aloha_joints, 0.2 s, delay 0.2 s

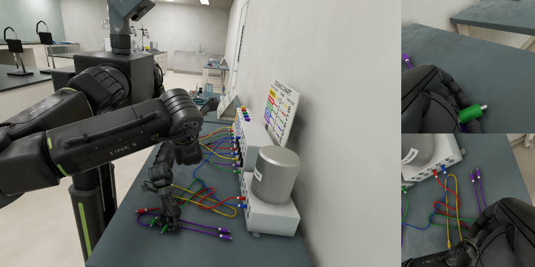R joints -39 77 50 130 119 -81 95, 322 -250 367, -24 92 -32, 42 -19 -89, 11, tips 14 23 90, 15 56 92, 5 36 63, -9 34 55, -18 33 50. L joints 25 3 -92 90 -5 -52 85, 257 -217 3, -20 -39 -90, -90 44 0, 11, tips 14 -22 91, 14 -56 91, 5 -36 62, -8 -34 55, -18 -33 50. Torso joints 872. Base. Camera 361 -746 628, -2 91 -41, 99 6 9
[0.437, 0.048, -1.608, 1.565, -0.087, -0.901, 1.481, 0.14, 0.014, -0.022, 0.091, 0.014, -0.056, 0.091, 0.005, -0.036, 0.062, -0.008, -0.034, 0.055, -0.018, -0.033, 0.050, -0.685, 1.344, 0.881, 2.276, 2.079, -1.411, 1.652, 0.14, 0.014, 0.023, 0.090, 0.015, 0.056, 0.092, 0.005, 0.036, 0.063, -0.009, 0.034, 0.055, -0.018, 0.033, 0.050, 0.872, 0.000, 0.000, 0.000]

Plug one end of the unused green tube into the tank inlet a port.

[0.433, 0.043, -1.610, 1.540, -0.093, -0.882, 1.485, 0.04, 0.014, -0.029, 0.088, 0.015, -0.048, 0.089, 0.005, -0.037, 0.060, -0.008, -0.034, 0.053, -0.018, -0.033, 0.048, -0.685, 1.345, 0.880, 2.272, 2.080, -1.411, 1.648, 0.14, 0.014, 0.023, 0.090, 0.015, 0.056, 0.092, 0.005, 0.036, 0.062, -0.009, 0.034, 0.055, -0.017, 0.033, 0.050, 0.872, 0.000, 0.000, 0.000]
